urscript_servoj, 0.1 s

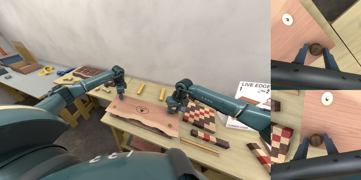R joints 75 17 -89 75 -103 84 -148, 514 -59 92, 0 0 -100, -45 89 0, 42. L joints 53 45 -54 83 -116 95 154, 512 312 95, 0 2 -100, 82 58 1, 42. Torso joints 480. Base. Camera 107 32 576, 70 28 -66, 38 -93 0
servoj([1.3132, 0.3005, -1.5475, 1.3104, -1.7970, 1.4602, -2.5841]) # right
rq_move(158) # right
servoj([0.9327, 0.7922, -0.9465, 1.4570, -2.0314, 1.6548, 2.6956]) # left
rq_move(157) # left
set_torso([0.480])
set_base([0.000, 0.000, 0.0000])

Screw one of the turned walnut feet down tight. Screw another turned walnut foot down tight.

servoj([1.3130, 0.3007, -1.5473, 1.3102, -1.7970, 1.4602, -2.5832]) # right
rq_move(191) # right
servoj([0.9331, 0.7920, -0.9468, 1.4556, -2.0307, 1.6543, 2.6940]) # left
rq_move(192) # left
set_base([0.000, 0.000, 0.0001])
